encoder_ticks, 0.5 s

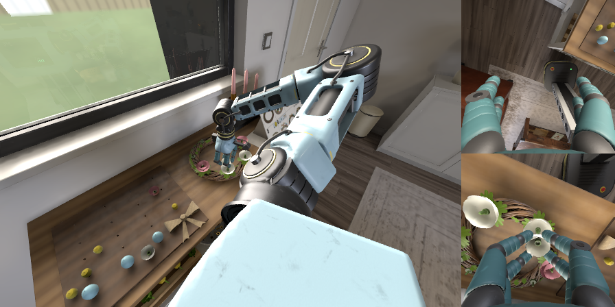R joints 45 122 -68 129 -83 63 101, 266 -463 105, 1 0 -100, 2 100 0, 12, tips 18 -15 131, 19 13 131, -19 17 130, -19 -17 130. L joints 119 81 -92 126 -70 108 -42, 345 306 283, 0 0 -100, 0 -100 0, 112, tips 19 66 131, 19 -66 131, -19 -66 131, -19 66 131. Torso joints 699. Base. Head -67 45. Camera 83 -75 582, 28 -65 -71, -92 -39 0
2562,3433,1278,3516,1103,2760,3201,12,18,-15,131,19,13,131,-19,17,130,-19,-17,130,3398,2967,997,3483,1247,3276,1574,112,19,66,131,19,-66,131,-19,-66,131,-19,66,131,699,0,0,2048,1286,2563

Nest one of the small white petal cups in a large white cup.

2546,3428,1249,3519,1076,2727,3205,0,19,-9,129,19,5,128,-19,10,128,-19,-10,128,3398,2967,997,3482,1247,3276,1574,112,19,66,131,19,-66,131,-19,-66,131,-19,66,131,699,0,0,2048,1286,2563
